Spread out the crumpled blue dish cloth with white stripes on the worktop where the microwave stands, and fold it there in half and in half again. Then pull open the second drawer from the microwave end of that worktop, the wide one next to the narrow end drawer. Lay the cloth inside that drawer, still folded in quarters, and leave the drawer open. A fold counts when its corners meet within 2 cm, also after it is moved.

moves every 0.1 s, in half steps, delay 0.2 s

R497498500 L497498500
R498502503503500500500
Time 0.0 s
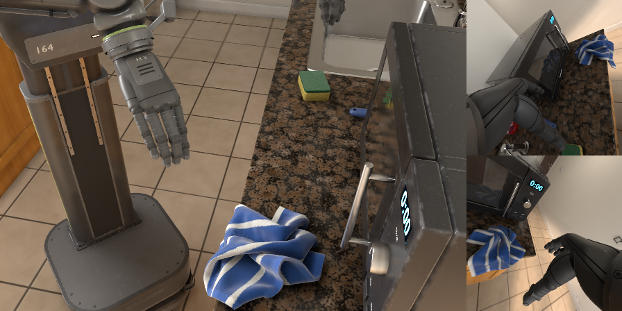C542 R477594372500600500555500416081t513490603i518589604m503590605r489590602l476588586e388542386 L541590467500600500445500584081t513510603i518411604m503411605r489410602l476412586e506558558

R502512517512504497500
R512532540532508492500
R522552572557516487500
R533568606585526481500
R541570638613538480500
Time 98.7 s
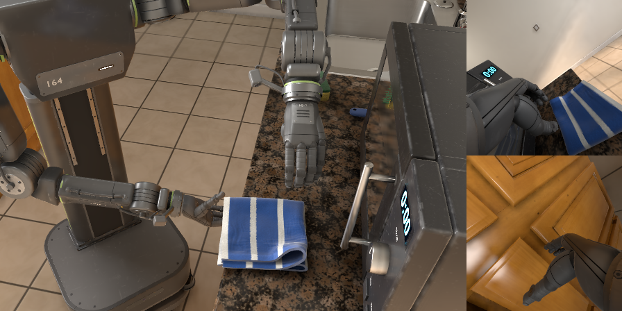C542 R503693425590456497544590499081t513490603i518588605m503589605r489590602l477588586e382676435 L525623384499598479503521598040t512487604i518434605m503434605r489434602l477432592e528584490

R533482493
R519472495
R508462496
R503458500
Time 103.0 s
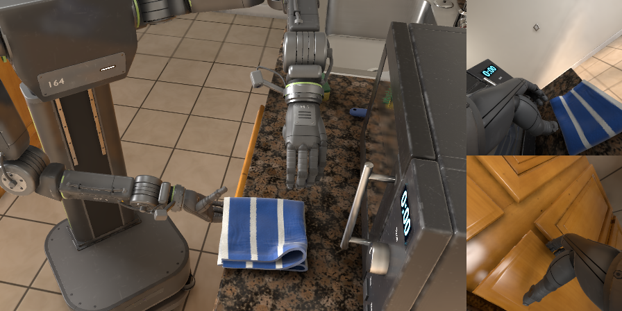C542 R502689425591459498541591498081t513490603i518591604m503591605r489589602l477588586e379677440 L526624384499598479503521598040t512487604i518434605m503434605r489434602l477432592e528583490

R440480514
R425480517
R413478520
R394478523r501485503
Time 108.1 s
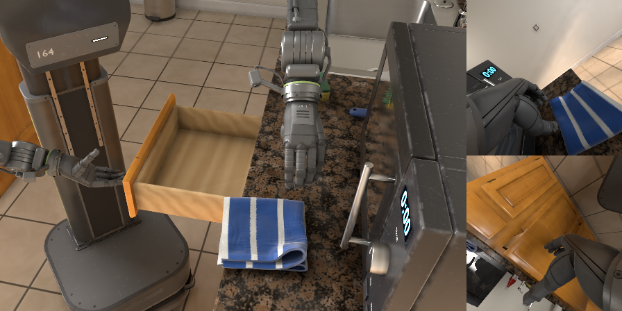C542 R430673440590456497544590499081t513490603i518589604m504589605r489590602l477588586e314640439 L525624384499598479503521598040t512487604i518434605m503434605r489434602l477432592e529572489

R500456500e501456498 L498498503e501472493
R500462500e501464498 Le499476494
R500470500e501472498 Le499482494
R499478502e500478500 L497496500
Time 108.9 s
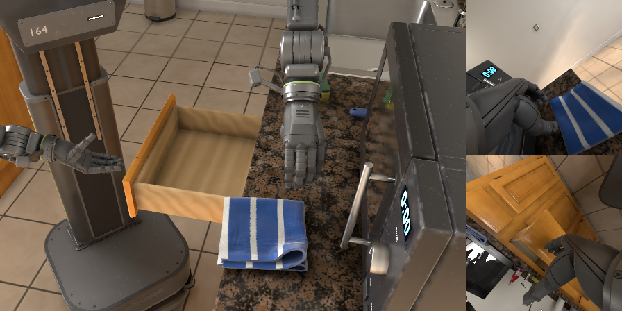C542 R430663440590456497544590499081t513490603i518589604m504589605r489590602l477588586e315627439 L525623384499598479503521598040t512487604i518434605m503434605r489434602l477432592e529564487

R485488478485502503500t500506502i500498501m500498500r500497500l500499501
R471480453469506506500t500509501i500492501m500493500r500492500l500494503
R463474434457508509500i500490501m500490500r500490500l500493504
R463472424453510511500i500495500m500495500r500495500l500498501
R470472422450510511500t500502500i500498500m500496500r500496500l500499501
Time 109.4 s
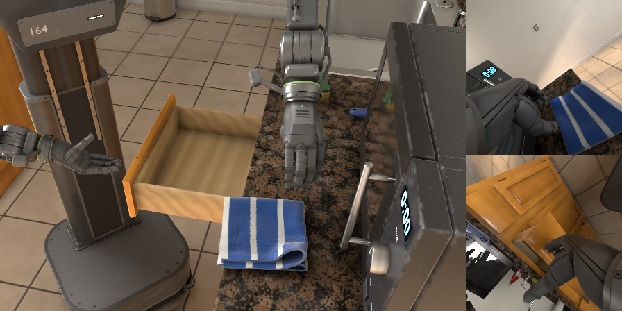C542 R428661436591458500542590490075t513496605i518583606m504585605r489585602l477584588e312624440 L525623384499598479503521598040t512487604i518434605m503434605r489434602l477432592e529564487

R479474424450510511500t500508501i500497500l500498501
R491476428450510511500t500501500i500499500l500501500
R502480433450510508500t500505500i500498500l500498501
R514482437450510508500t500497500i500501500
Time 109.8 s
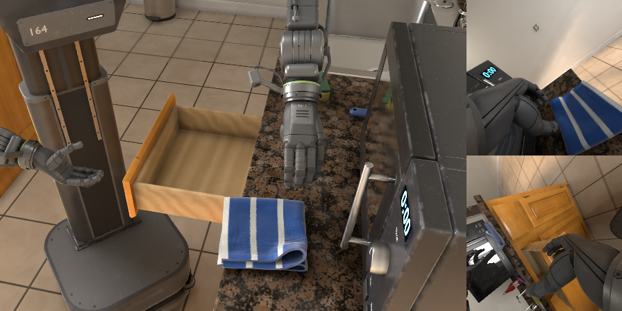C542 R424658425593463505536587468066t513500605i518579606m504580605r489580602l477582589e309622442 L525623384499598479503521598040t512487604i518434605m503434605r489434602l477432592e529564487

R523484439450510508500t500498500
R532486438451512510500
R537488438451512510500
R540488437450514511500
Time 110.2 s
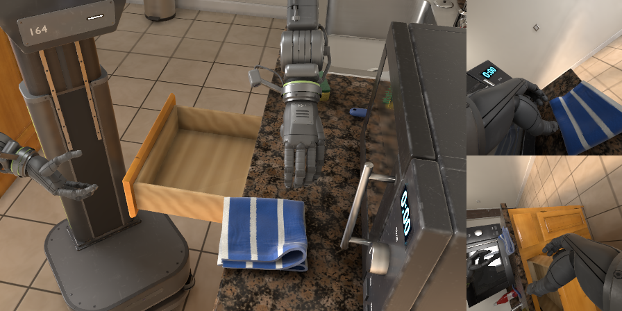C542 R425655415595470510530577444065t513501605i518578606m504579605r489579602l477580590e311624446 L525623384499598479503521598040t512487604i518434605m503434605r489434602l477432592e529564487

R541488436450512511500
R541490436450512511500
R541490436450510511500
R540490437452508513500
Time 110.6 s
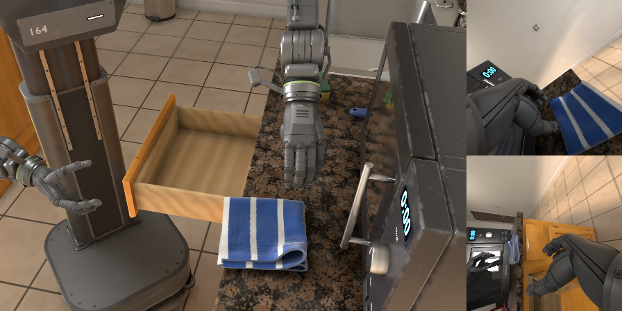C542 R432654404597479511521558421066t513500605i518578606m504579605r489579602l477580590e321634450 L525623384499598479503521598040t512487604i518434605m503434605r489434602l477432592e529564487

R539490439450506514500 Lt500502500i500498500m500497500r500497500l500497500
R541492443450504514500 L498498503t500508500i500492500m500492500r500491500l500492499
R542492447450504514500 L495498503498498499500t500512500i500487500m500487500r500487500l500489498
R545492454450502511500 L489500507496494499500i500490500m500490500
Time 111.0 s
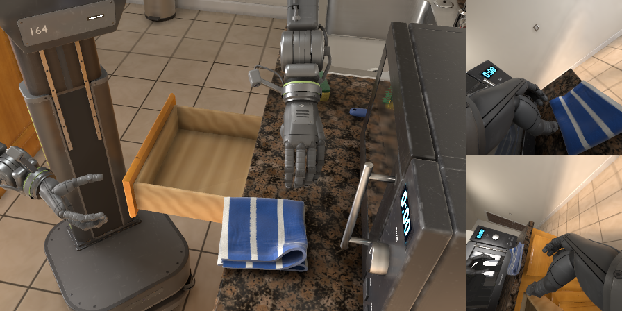C542 R439653394599489512515536408066t513500605i518578606m504579605r489579602l477580590e330639447 L525623384499598479503521598043t512488604i518433605m503433605r489433602l477431592e529564487

R547492458450502511500 L480504509491490498500
R548492462450500511500 L468508515487486497500l500498499
R550492466449500513500 L454512519483480496500l500499500
R551494469449500513500 L441514522478476495500
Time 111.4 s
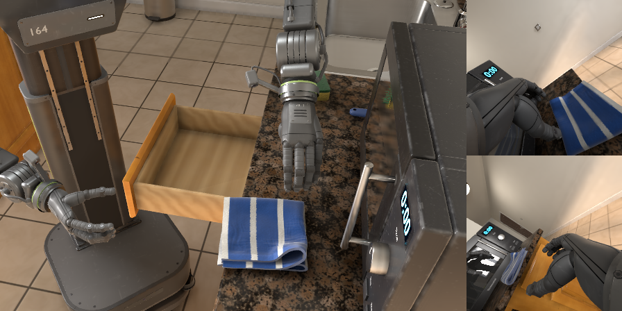C542 R446652386599498512512511401066t513500605i518578606m504579605r489579602l477580590e339643442 L524624384500597477500523597065t512499605i518422605m503422605r489421602l477421590e529564489

R552494470450500511500 L436514523472470493500
R551494472452498513500 L433512523466466491500
R551494474453498511500 L432512525463462491500e494590513
R547496476453498511500 L429512525462462490500e490584503
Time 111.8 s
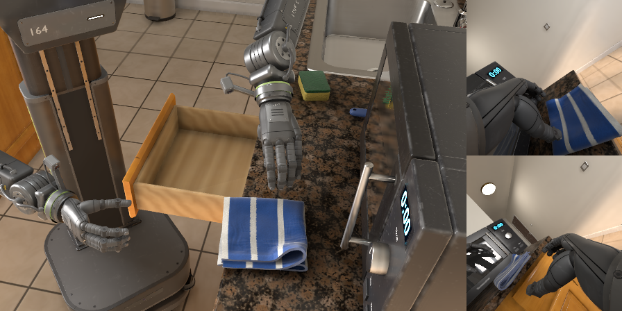C542 R455652381599508512513484402066t513500605i518578606m504579605r489579602l477580590e347645438 L515627387507594468489533594065t512500604i518422605m503422605r489421602l476420590e530576494

R546496478456500511500 L429514525462462490500e483582486
R545496479456500511500 L429518525462462490500e477584474
R545496479456500511500 L430522523462462490500
R545496479454498512500 L434526522465462490500e459602462
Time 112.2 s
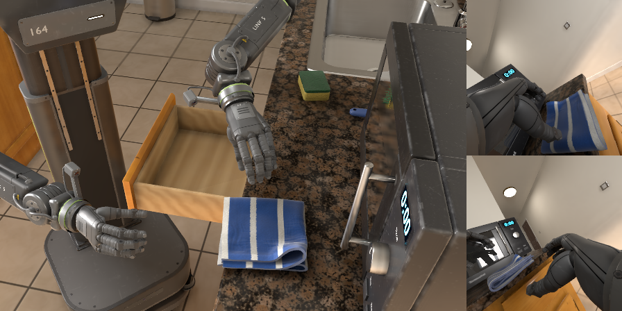C542 R462651377598516509515461409066t513500605i518578606m504579605r489579602l477580590e355646433 L505629391520586453473551582065t512500604i518422605m503422605r489421602l476420590e529588493

R545496479453498514500e552498473 L441528517468464489500e439634480
R545496479453496514500 L456528513472468488500e422654504
R546498481452496515500 L470532512477470487500e411654521
R545498482450496514500 L486534512482472488500e412632524
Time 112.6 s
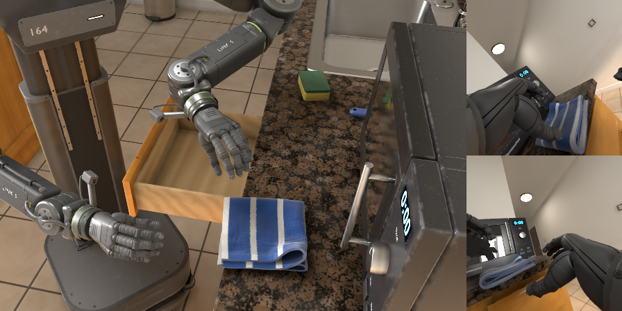C542 R470651374597524505519441422066t513500605i518578606m504579605r489579602l477580590e363646429 L496632393534575443462566564065t512500604i518422605m503422605r489421602l476420590e521607489

R547498483450496514500 L494538508484474488500e417606521
R545496485452494515500 L498540503487476487500e425584514
R544496487451494517500 L496542502489480488500e430568511
R541498487451494517500 L496542502489482488500e433560508
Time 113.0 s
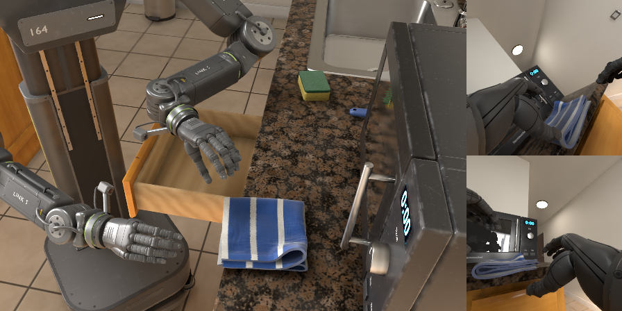C542 R477651370595532500526424440066t513500605i518578606m504579605r489579602l477580590e371644424 L494637394547566442458575551065t512500604i518422605m503421605r489421602l476420590e508625493

R540498488451492517500 L496542502489482488500e435554507
R540498491452492518500 L497544500490484490500e434548506
R542500492452492518500 L497544500490484490500e435544504
R541500494452492518500 L497546500492486491500e436538503
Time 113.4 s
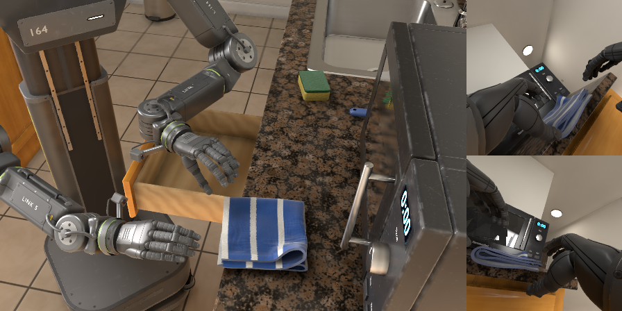C542 R483652368592539494533415460066t513500605i518578606m504579605r489579602l477580590e375642420 L494643394556560443458580543065t512500604i518422605m503421605r489421602l476420590e501632494

R537500496455492518500 L497544500492488491500e440534501
R525500497466494514500 L500532500495492493500e456524501
L499520502e474514500
L499508502
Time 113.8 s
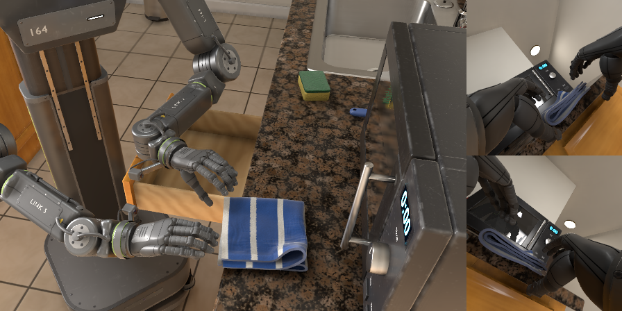C542 R490652367588546487544411487066t513500605i518578606m504579605r489579602l477580590e381638414 L494650394564554445459584535065t512500604i518422605m503421605r489421602l476420590e489639495

hold
R499498502
hold
hold
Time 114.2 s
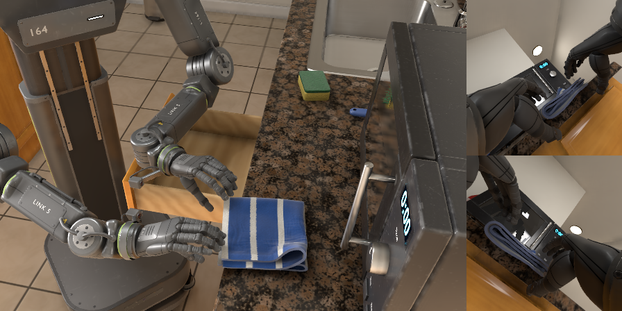C542 R491652366587547485546412492066t513500605i518578606m504579605r489579602l477580590e382638413 L494652394565553446459585534065t512500604i518422605m503422605r489421602l476420590e488640495

hold
L500498500
L501498498
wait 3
R520500498 L515500491e494502495
R542502492 L529502482e489504494
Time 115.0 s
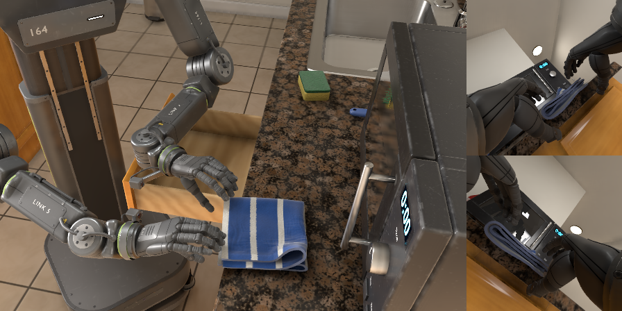C542 R491652366587547485546412492066t513500605i518578606m504579605r489579602l477580590e382638413 L495652393565553446459585534065t512500604i518422605m503422605r489421602l476420590e488640495

R552506490 L537506479e488504493
R547508492 L535510482e487504494
R532514495 L524516489e484506495
R518520499 L513522493e483506496
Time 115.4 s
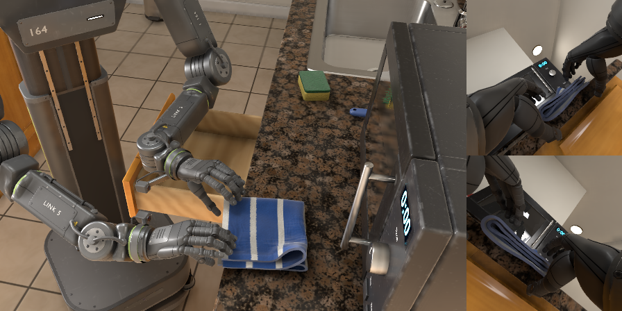C542 R498653365587547485546412492066t513500605i518578606m504579605r489579602l477580590e390635412 L500653390565553446459585534065t512500604i518422605m503422605r489421602l476420590e486641494

R509524502 L507524498
R503524502 L503524500
R499516502
R493508502 L499510502
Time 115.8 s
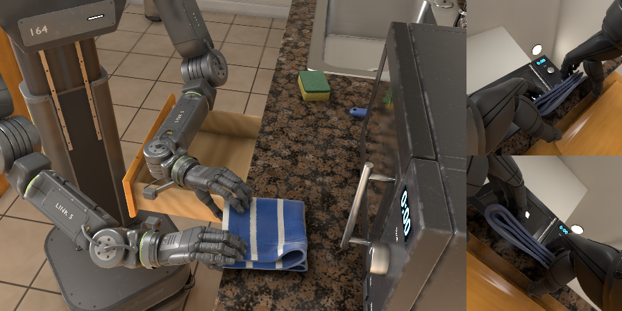C542 R500657365587547485546412492066t513500605i518578606m504579605r489579602l477580590e395633412 L502656390565553446459585534065t512500604i518422605m503421605r489421602l476420590e484641494

R488502503
R481500505
R475498506 L496500502
R472500506m499499500 L494500501
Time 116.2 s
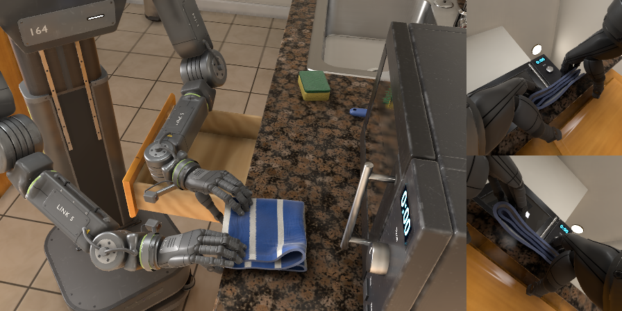C542 R500658365587547485546412492066t513500605i518579605m504579605r489579602l477580590e395633413 L502658390565553446459585534066t512500604i518421605m503421605r489421602l476420590e484641494

R478500505
L496498502
Lr501500500
R498498503 Lm500501500
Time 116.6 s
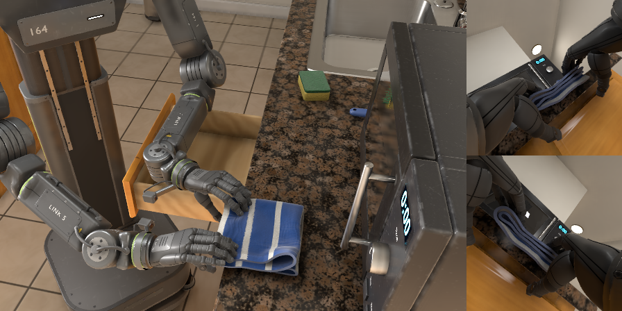C542 R496658365587547485546412492066t513500605i518579605m503579605r489579602l477580590e391635413 L501658390565553446459585534066t512500604i518421605m503421605r489421602l476420590e483642494

Ri499499500
Rm500498500
Rt500501500i500497500m500497500r500497500l500498501 Lt500497500i500504500m500503500r500504500l500502501
R499496502500500497500t500507500i500492500m500492500r500491500l500492502 L500498500t500491500i500509500m500508500r500509500l500508502
R500496500499500494500t500510500i500488500m500488500r500488500l500489502 L500496500t500488500i500513500m500512500r500513500l500511502
R502496501t500510500i500488500m500488500r500488500l500489501 L503496500t500488500i500513500m500512500r500513500l500511501
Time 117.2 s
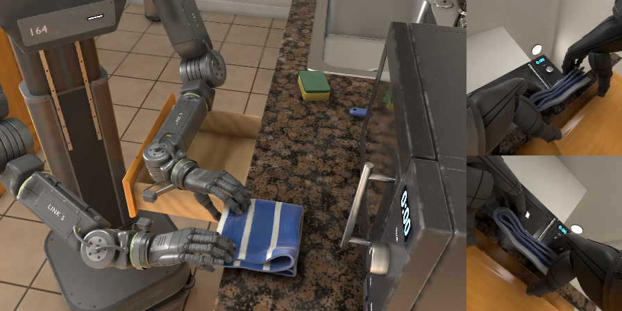C542 R496658366587547485546412492062t513502605i517577605m503577605r489576602l477577591e390636414 L501658390565553446459585534060t512497604i518424605m503423605r490424602l476423591e483642494

R503496500t500510500i500489500m500488500r500488500l500489500 L503496500t500489500i500512500m500512500r500512500l500511500
R503496500500500497500t500509500i500488500m500488500r500495500 L503498500500498500500t500491500i500512500m500512500r500511500l500505500
R503498500t500509500i500489500m500494500r500495500l500497500 L503498500t501497499i500503499m500502499r500505500l500501500
R503498500t500506499i500495499m500496499r500496500l500499500 L503498500t502484496i499511498m500507498l500502500
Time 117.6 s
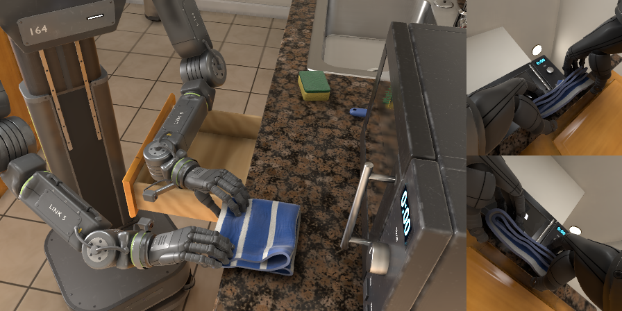C542 R496657366588544485544410493039t513515605i518567606m503566606r489563602l477562592e392635414 L501656389565553446460585534037t512483605i518433606m503433606r490434602l476437592e484641494

Rt502523493i500485497m501489497r500493500l500496500 L503498500t500498500i499501500m500502499r500500499l500503500
R503498500t504536484i499477493m501484495r500493500l500495500 L504496498t501490498i499508499m500506499r500503499l500502500
R503498500i499477493 L504496498t502479492i499517497m500511498r500504499l501502500
R500498500501500506500t501513494i499482495m500488497r500494500l500496500 L504496498502500501500t504466481i499525493m500515496r500506499
